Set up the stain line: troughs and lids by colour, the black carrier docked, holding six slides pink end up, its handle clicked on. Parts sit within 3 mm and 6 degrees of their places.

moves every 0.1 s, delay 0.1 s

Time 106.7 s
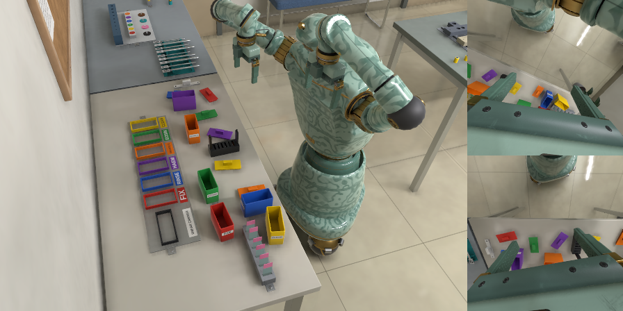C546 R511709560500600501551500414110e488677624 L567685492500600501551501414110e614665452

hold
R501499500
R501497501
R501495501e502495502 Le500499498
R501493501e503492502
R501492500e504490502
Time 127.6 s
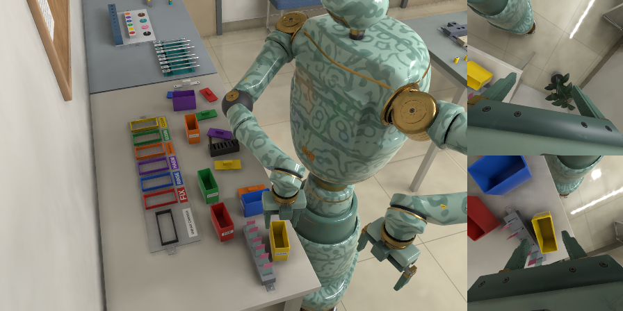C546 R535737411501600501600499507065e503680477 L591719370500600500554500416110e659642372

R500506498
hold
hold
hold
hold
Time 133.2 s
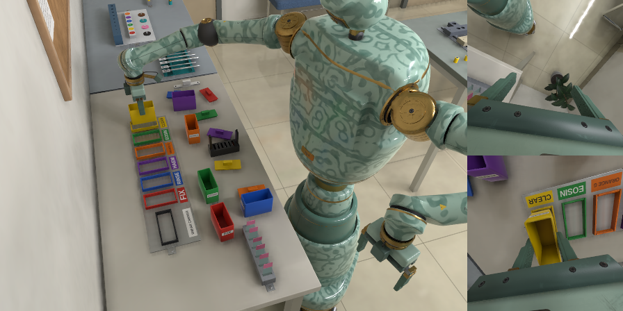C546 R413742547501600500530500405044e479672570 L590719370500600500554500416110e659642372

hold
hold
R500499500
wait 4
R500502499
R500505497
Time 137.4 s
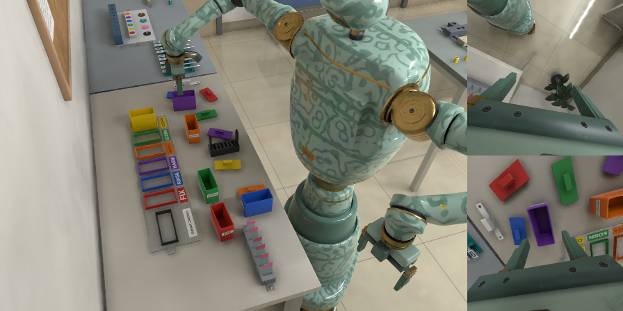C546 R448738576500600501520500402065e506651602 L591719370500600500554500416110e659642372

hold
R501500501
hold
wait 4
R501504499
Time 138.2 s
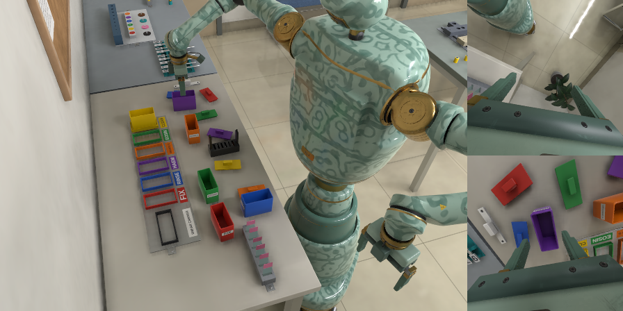C546 R449739577500600500520500402065e507650603 L591719370500600500554500416110e659642372

R502510498499501499500
R502518499
R502522499
R501520499
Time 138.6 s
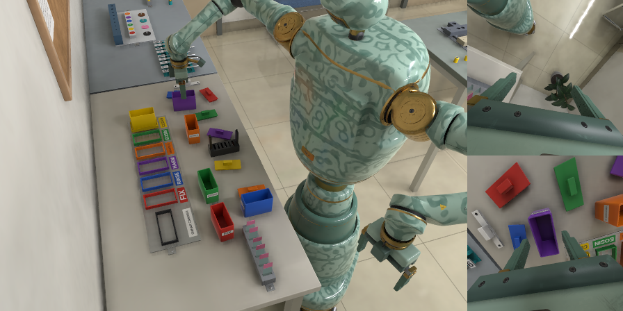C546 R450745577501600499519499402065e506652602 L591720370500600500554500416110e659642372

R501513500
R501506500
R500502501500500501476
R500500500
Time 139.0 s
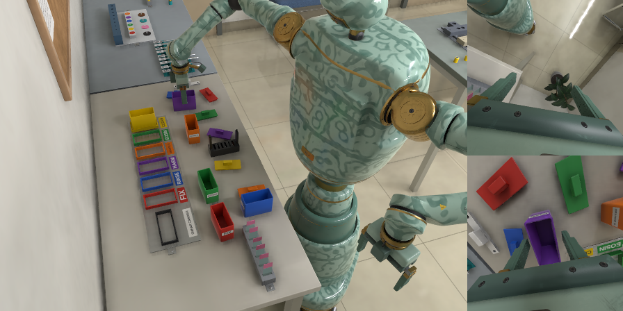C546 R450750576501600499519499402060e504654601 L591719370500600500554500416110e659642372

hold
hold
R500498500
R500492500
R499483499
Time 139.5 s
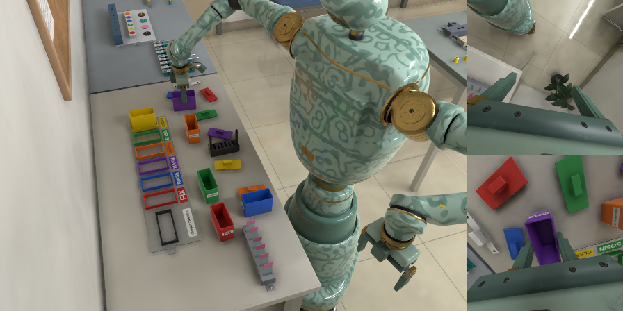C546 R450750576501600499519499402044e504654601 L590719370500600500554500416110e659642372

R498469494
R497458486e507495505
R494456472500499499500
R490462458500498499500
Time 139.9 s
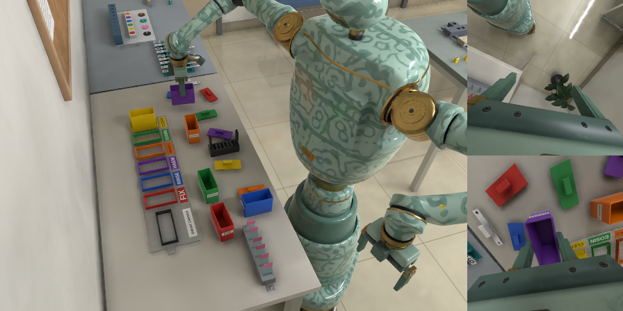C546 R449738574500600499519499402044e507651603 L590719370500600500554500416110e659642372

R488476447500498499500
R486488441500498500500
R485497438500498500500
R485501438500498500500
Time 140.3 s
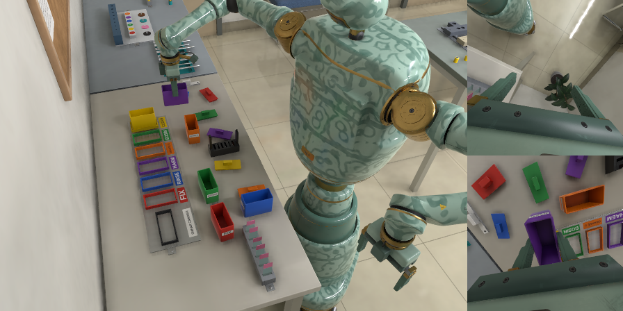C546 R445727557501600500521500402044e499656597 L591720370500600500554500416110e659642372

R486503439500497500500
R486504439499497500500
R486504438499498501500
R486505439500498501500
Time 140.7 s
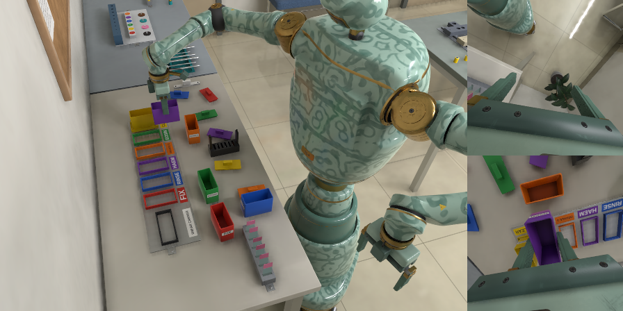C546 R438728528502600500525500403044e485666581 L590719370500600500554500416110e659642372

R486507440500497501500
R486511441
R488520449500498500500
R491526458
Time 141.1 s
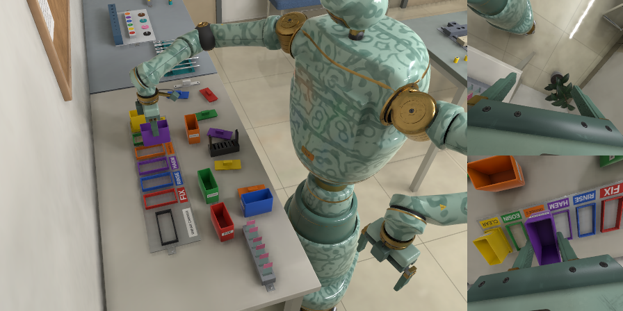C546 R432731502501600500528500404044e475673560 L590719370500600500554500416110e659642372

R495525475499499501500
R497519490
R499510500
hold
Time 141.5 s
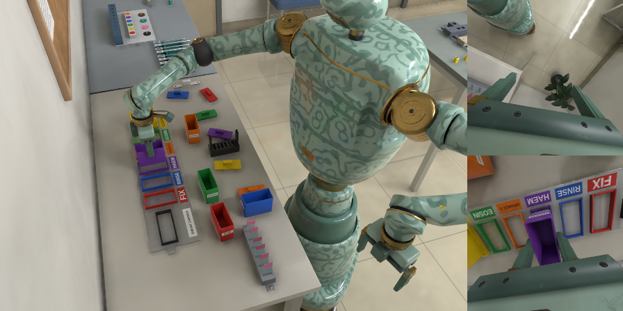C546 R430741490501600500530500404044e474678546 L590720370500600500554500416110e659642372

hold
hold
hold
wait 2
R500503500501499500500
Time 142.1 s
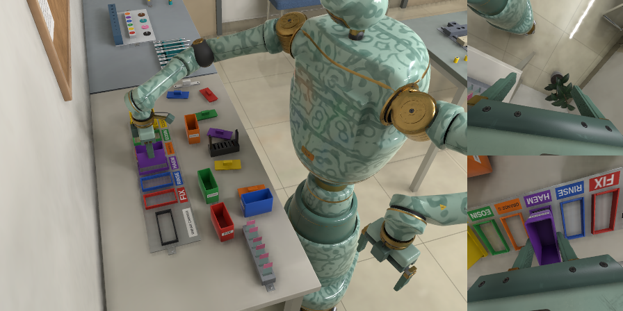C546 R430742490501600500530499405044e474679547 L591720370500600500554500416110e659642372

R500507500
R500512500
R500514501500500501500
R500512501
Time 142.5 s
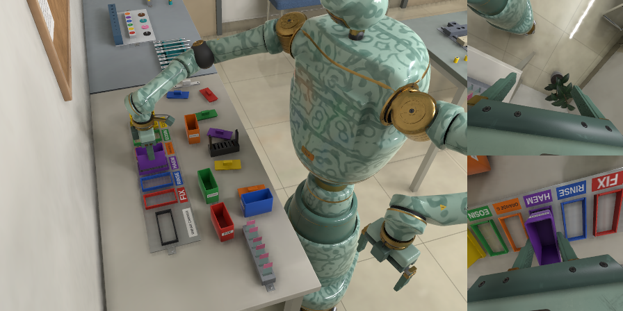C546 R430745490501600501530500405044e474680545 L590720370500600500554500416110e659642372

R500509500
R500504500
hold
hold
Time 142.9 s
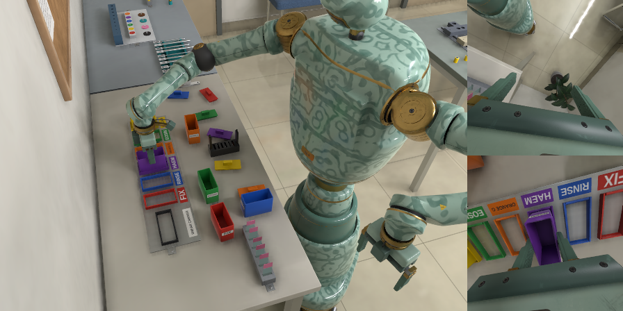C546 R430749490500600501531500405044e475682545 L591720370500600500554500416110e659642372

R500500501500500500512
hold
hold
hold
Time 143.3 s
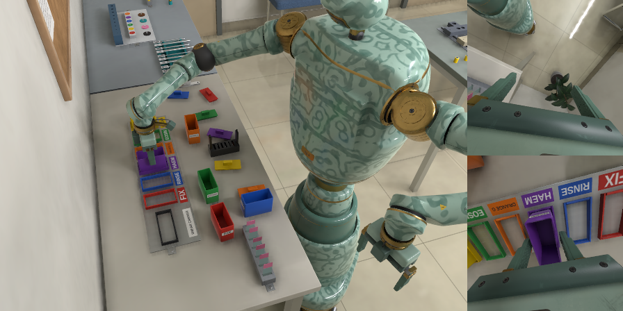C546 R430749490500600501531501405056e475682545 L591720370500600500554500416110e659642372

R501496500
R501490500
R502481502500498500500
R503471505500495500500
R508471511500489500508
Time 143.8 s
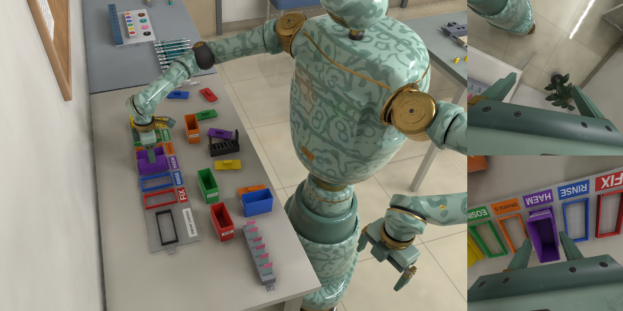C546 R430745490500600501532501405056e474680546 L590720370500600500554500416110e659642372

R515481520500480500500
R520490526500474499500
R521495529500472499500
R521498529500472500500
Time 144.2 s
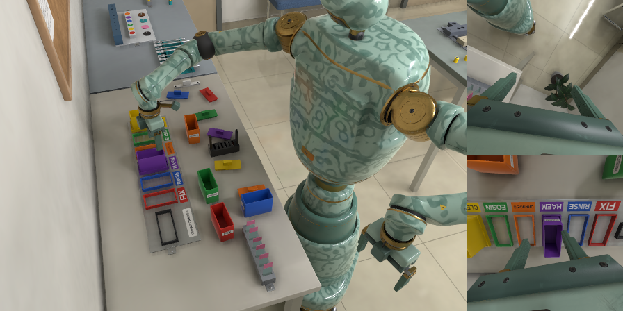C546 R435736497500600500554500416064e476676557 L591720370500600500554500416110e659642372

R522499529500472500500
R522500528501471499500
R521500528501471499500
R521501528500472499500
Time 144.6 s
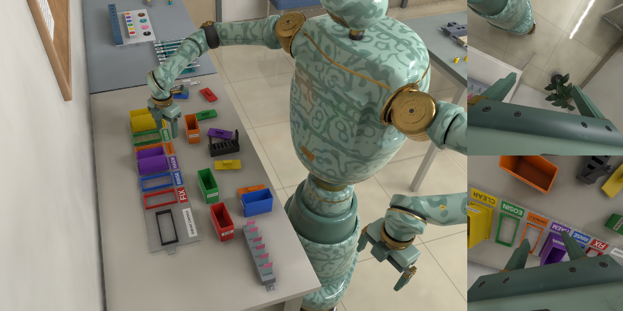C546 R444736509500600500584500445064e481674571 L591720370500600500554500416110e659642372

R521501529500472500500
R521501528500472500500
R521502528500472500500
R520504527500474499500
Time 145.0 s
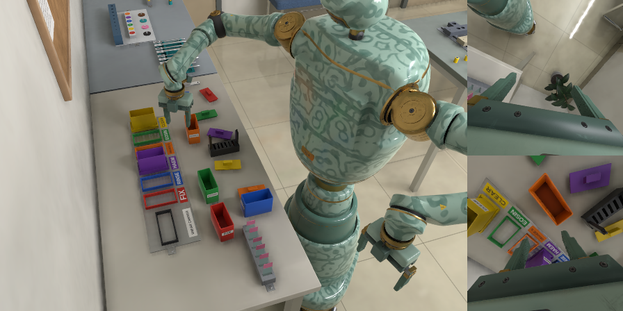C546 R453736521500600500599500484064e488670584 L591719370500600500554500416110e659642372

R518505525501476500500
R514506519501481500500
R510507512500487500500
R505506506500493499500
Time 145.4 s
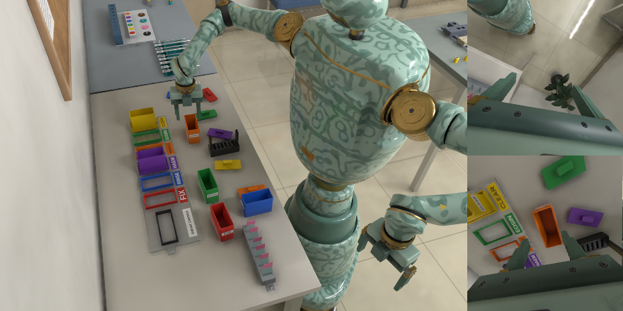C546 R460738531500600501598500518064e494665592 L591719370500600500554500416110e659642372

R502502503
hold
R501500500500500500500
R500500500
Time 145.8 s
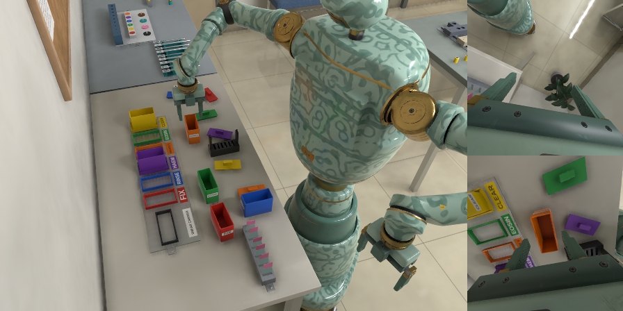C546 R461739533500600500597499524064e495664593 L591719370500600500554500416110e659642372

R500500500
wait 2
R501504499
R501509499
R501517499
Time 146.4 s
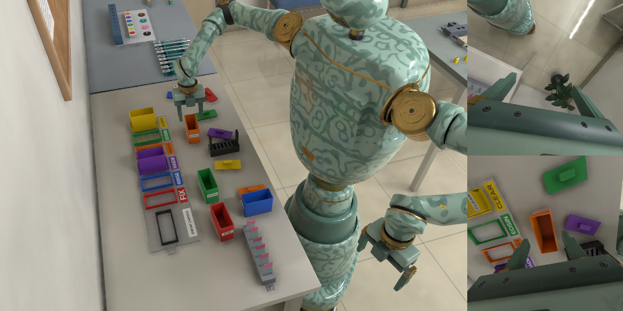C546 R462741533501600500597499524064e495664593 L591719370500600500554500416110e659642372

R500522500
R500519500
R500513500
R500506500
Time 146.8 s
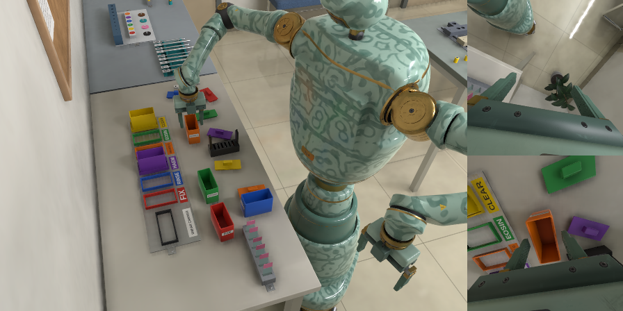C546 R462749533501600500597499524064e494667592 L590719370500600500554500416110e659642372

R501502501500500500476
hold
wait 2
R500498500
R498493499500502500500
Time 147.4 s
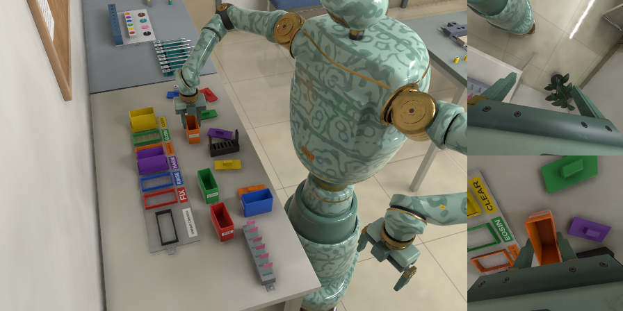C546 R462750533501600500597499524044e494668591 L591720370500600500554500416110e659642372

R495488497500505500500
R489485493500513500500
R482484488500520500500
R478486485500525500500
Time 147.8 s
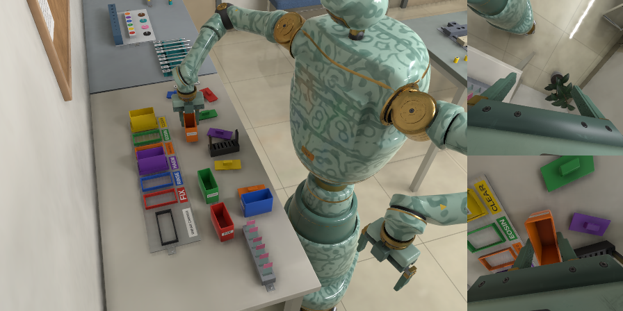C546 R459746531501600500599499515044e493668591 L591719370500600500554500416110e659642372

R475490485500528500500e486506483
R475492484500529500500
R475494484500529501500
R475496484500529501500
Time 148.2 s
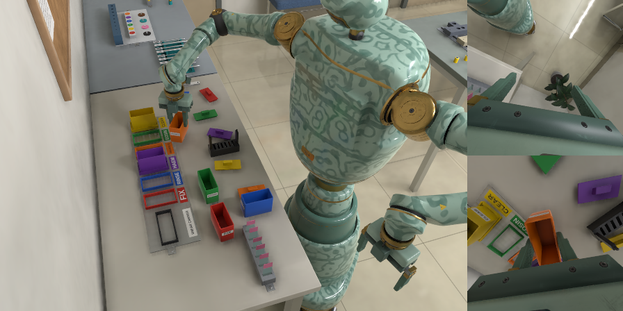C546 R449741525501600500597499476044e488671584 L590719370500600500554500416110e659642372

R474496484500529501500
R475497484500529500500
R475497484500529500500
R475498484500529501500
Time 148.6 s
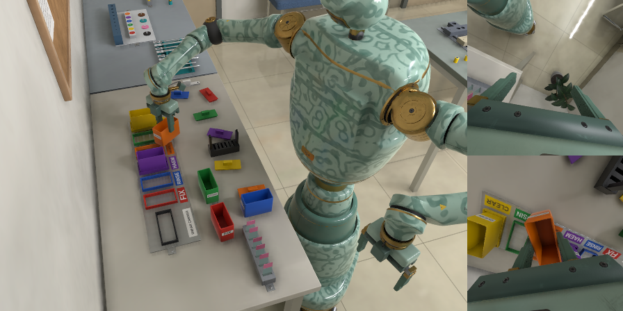C546 R439740518501600501578500438044e482674574 L590720370500600500554500416110e659642372

R475499484500529501500
R477501486500527501500
R480502488500524501500
R486504491500517501500
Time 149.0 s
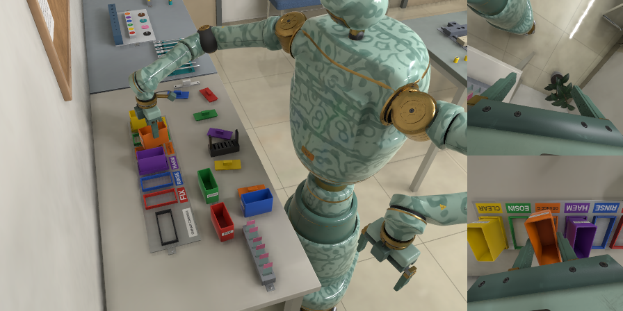C546 R428740511501600501547500412044e477676563 L590720370500600500554500416110e659642372

R491506494499510501500
hold
R499501500500501500500
hold
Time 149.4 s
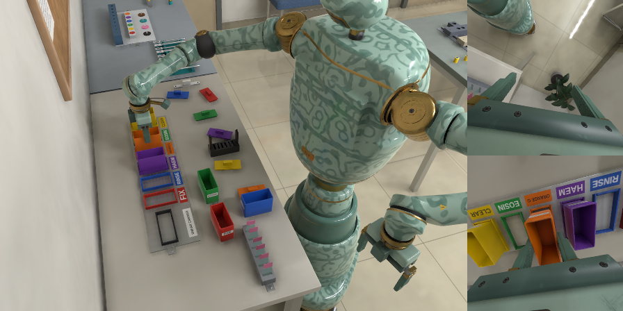C546 R424742508500600500530500405044e476677558 L590720370500600500554500416110e659642372

hold
hold
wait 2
R500502500500501500500
R500506500
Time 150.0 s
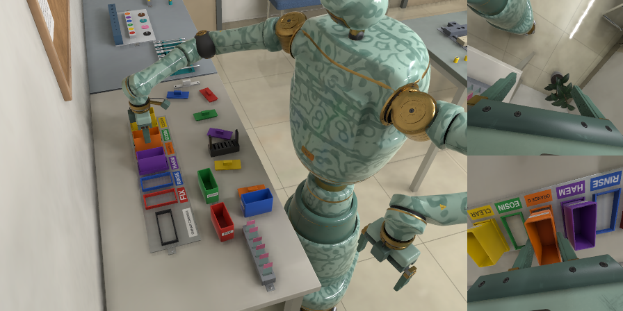C546 R424742509500600500530500405044e476677557 L590720370500600500554500416110e659642372

R501511500
R501514500
R501513500
R500509500
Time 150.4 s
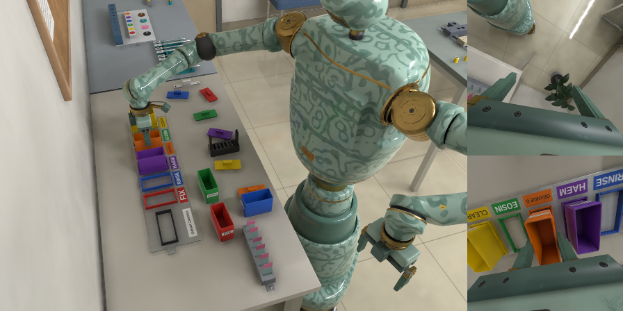C546 R424746509500600500529500404044e476679556 L590720370500600500554500416110e659642372

hold
hold
hold
R500500500500500500513
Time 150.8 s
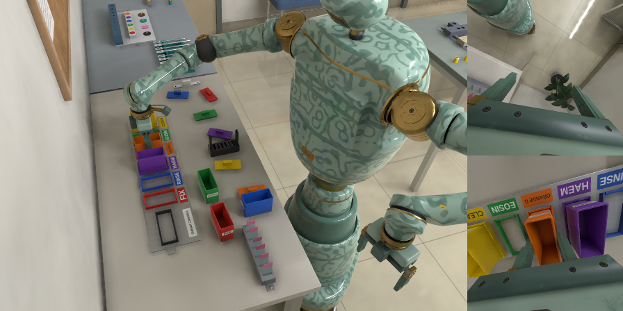C546 R424749508500600500530500405044e476680556 L590720370500600500554500416110e659642372

hold
hold
hold
R501495501
R501488501
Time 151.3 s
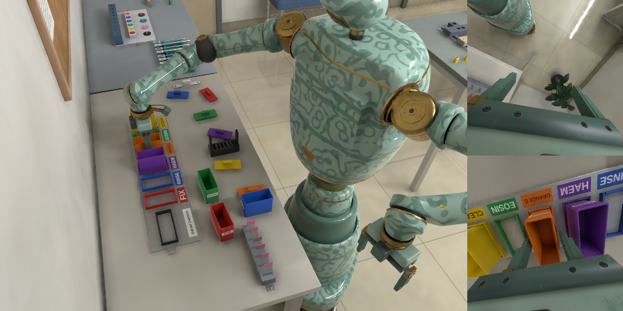C546 R424749508500600500530500404057e476680556 L591720370500600500554500416110e659642372

R503478501
R507469502500502500500
R521471508500505500476
R541485516500510499500
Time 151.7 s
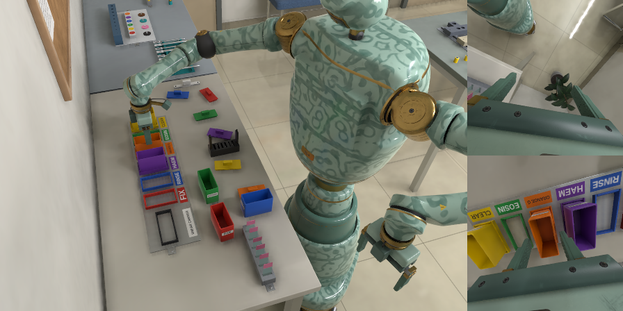C546 R425740509500600500529500404057e476676559 L590720370500600500554500416110e659642372

R555500523500513499500
R560508524499514499500
R560511523499514499500
R560512523500515499500
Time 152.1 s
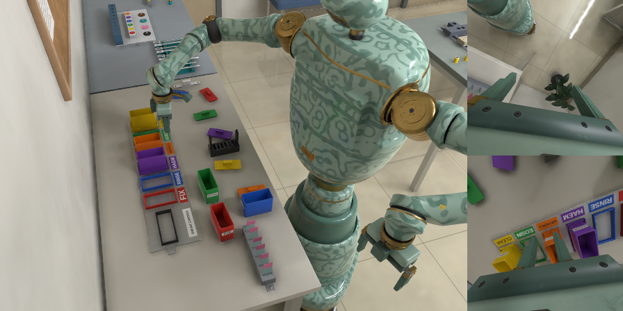C546 R445738517499600500513500401033e483672577 L591719370500600500554500416110e659642372

R560513523500515499500
R560514523500515499500
R558515523500514498500
R553515521500512498500
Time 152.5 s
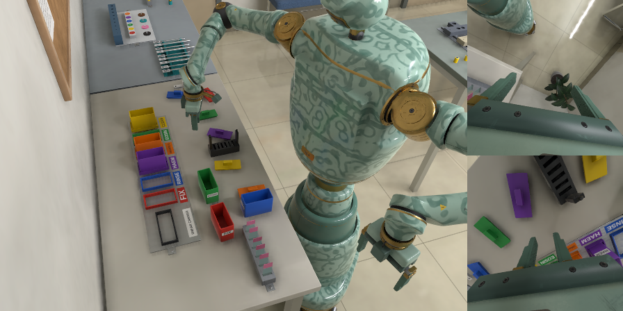C546 R470743527499600500491500400033e493666591 L591720370500600500554500416110e659642372

R542515516500509499500
R527514510500506499500
R514510505500503499500
hold
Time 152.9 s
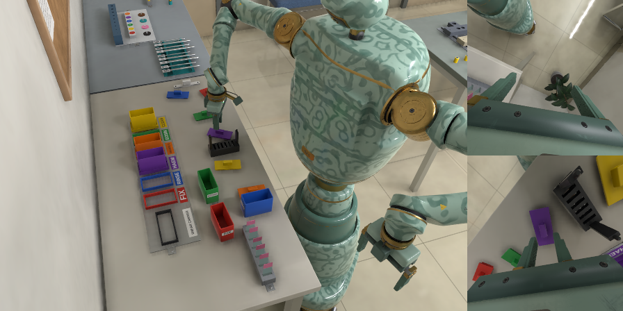C546 R487749534501600500477500403033e499661597 L591719370500600500554500416110e659642372

R501500501500501500500
R500499500
hold
hold
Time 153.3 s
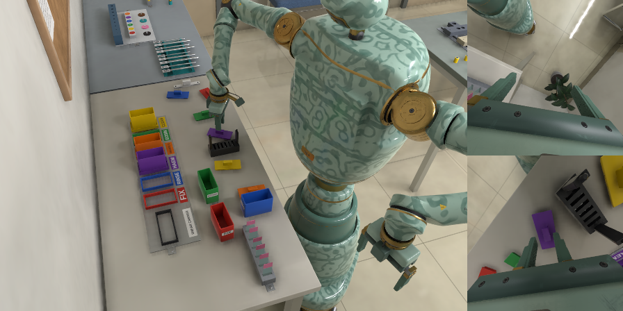C546 R488750534501600500476500403033e499661597 L591719370500600500554500416110e659642372

hold
R500500500
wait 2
R499507499
R499515499
R499519499
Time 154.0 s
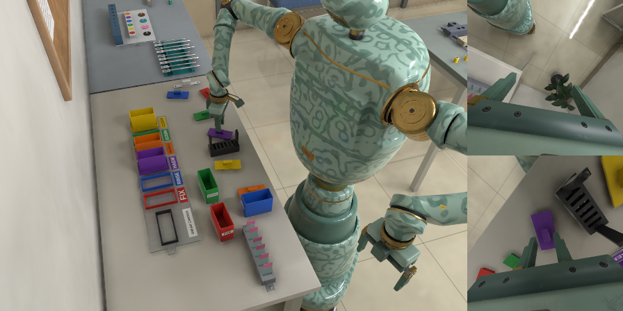C546 R488752534501600500476500403033e499662597 L591719370500600500554500416110e659642372

R500518500
R500511500
R501503500500500501476
hold
